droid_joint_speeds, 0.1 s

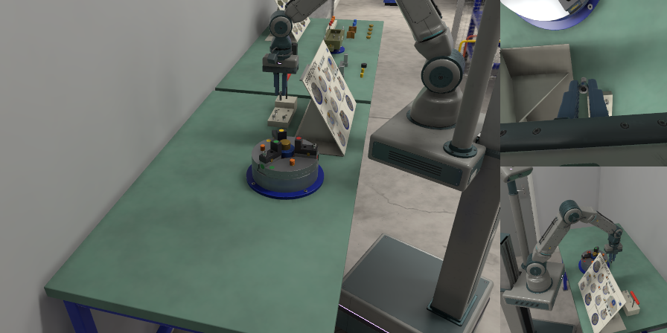R joints -15 27 18 104 -11 51 -77, 495 239 1051, 0 0 -100, 91 42 0, 12. Torso joints 595. Base. Camera -357 1366 1679, 56 -62 -55, -76 -65 -4

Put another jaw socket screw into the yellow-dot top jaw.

[-0.37, 0.00, 0.10, -0.07, -0.01, 0.10, 0.41, 1.00, 0.000, 0.000, 0.000, 0.00]
